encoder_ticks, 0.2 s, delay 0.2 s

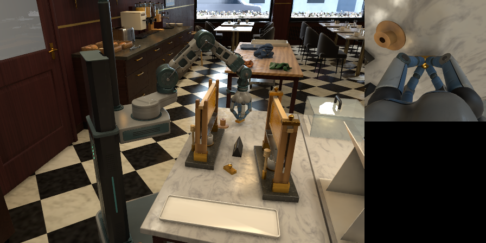R joints -27 43 40 95 0 45 8, 616 -41 52, 0 0 -100, 92 -40 0, 11, tips 0 -15 156, 14 0 157, 0 15 157, -16 0 157. Torso joints 583. Base. Camera -338 -1296 712, 38 83 -41, 91 -42 -1
1742,2534,2505,3130,2050,2555,2137,11,0,-15,156,14,0,157,0,15,157,-16,0,157,583,0,0,2048

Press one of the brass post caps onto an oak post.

1696,2592,2322,3222,2046,2578,2223,0,0,5,143,-17,0,135,0,-17,134,16,0,135,583,0,0,2048
